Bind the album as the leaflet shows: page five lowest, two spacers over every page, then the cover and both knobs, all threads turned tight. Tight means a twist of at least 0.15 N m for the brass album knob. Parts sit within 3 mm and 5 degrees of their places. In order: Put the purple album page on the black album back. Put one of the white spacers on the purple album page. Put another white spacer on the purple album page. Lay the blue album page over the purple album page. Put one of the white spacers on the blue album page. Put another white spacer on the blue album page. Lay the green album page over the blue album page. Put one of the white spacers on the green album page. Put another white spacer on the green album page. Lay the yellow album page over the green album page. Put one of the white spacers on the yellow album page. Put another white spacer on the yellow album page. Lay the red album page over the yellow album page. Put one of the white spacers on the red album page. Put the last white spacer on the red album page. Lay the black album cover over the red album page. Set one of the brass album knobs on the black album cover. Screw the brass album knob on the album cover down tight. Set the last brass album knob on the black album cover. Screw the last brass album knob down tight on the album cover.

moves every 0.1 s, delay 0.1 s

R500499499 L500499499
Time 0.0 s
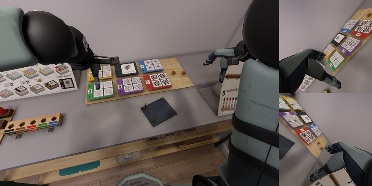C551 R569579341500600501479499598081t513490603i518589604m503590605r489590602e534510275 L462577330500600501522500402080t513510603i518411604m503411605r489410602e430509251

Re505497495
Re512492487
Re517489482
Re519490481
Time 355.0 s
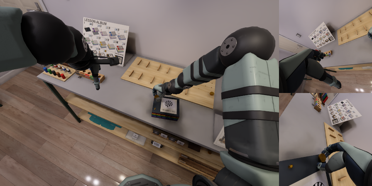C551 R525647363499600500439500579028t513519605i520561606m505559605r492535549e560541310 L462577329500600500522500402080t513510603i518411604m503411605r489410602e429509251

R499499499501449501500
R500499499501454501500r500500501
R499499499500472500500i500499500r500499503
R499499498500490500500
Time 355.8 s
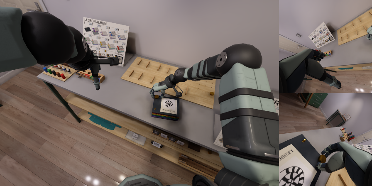C551 R525646363499600500401499517027t513519605i520560606m505559605r492534552e562551314 L462577329500600500522500402080t513510603i518411604m503411605r489410602e429509251

R499500500
hold
R499499499m500501500r500500501
R499499499r500500502
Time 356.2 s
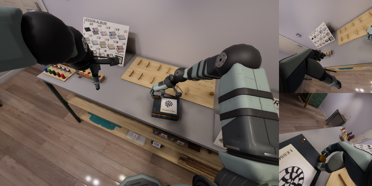C551 R524647363499600500401499517028t513519605i520560606m505560605r492534554e562551314 L462577329500600500522500402080t513510603i518411604m503411605r489410602e429509251

hold
Rr500500502
R499499499t500504500i500495500m500497501
R498500500t500505500i500494500m500496501
R498500501500501500500m500495500
Rt500503499i499499499m500500499
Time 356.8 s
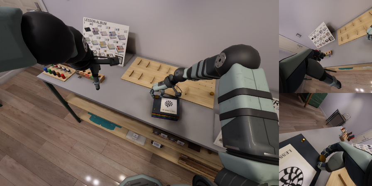C551 R524647364499600500402499518022t513521605i521555606m505556606r492534555e562551314 L462577329500600500522500402080t513510603i518411604m503411605r489410602e429509251

R499499499500502500500t500511497i499496498m500498498r500500499
R499499499500504500500t501518494i499493497m500495497r500500497
R499499499500516499500t501519494i499491498m500493498
R499499499500535499500t501519494i498490498r500500498
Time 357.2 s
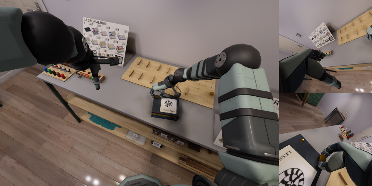C552 R524647364499600499407499537018t512524604i521555605m506555604r492534552e561549313 L462577329500600500522500402080t513510603i518411604m503411605r489410602e429509250

R500499498500547499500i498490497m499492497r500500498
R500499498500551499500t502512497i499493498m499495499r500500498
R501499498499552499500t503512497m500495498r500500498
R501499498499552499500t504514496i498492498m500494498r500500498e473490497
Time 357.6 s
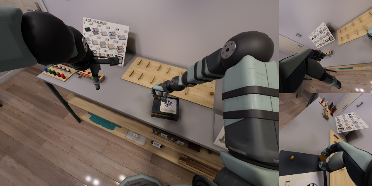C551 R524647363499600499451500587018t511524604i521555605m505555605r492534550e556540310 L462577329500600500522500402080t513510603i518411604m503411605r489410602e429509251

R500500498500551499500t504516495i498491497m500493497r500500498
R500500498500551499500t504517495i498490497m500493497r500501498
R500499498499552499500
R500499498499552499500r500501499
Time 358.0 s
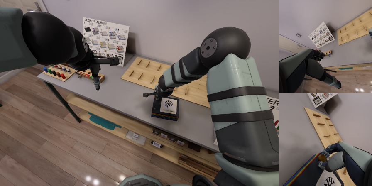C551 R525647363498600499526501596018t513524604i520555605m505555604r492535548e540540309 L462577329500600500522500402080t513510603i518411604m503411605r489410602e430509251

R500499498500553498500
R500499498500553498500
R500499498500551499500t502513496i498492498m500495498r500501499
R500499499500547499500t502511497i499493498m500496499
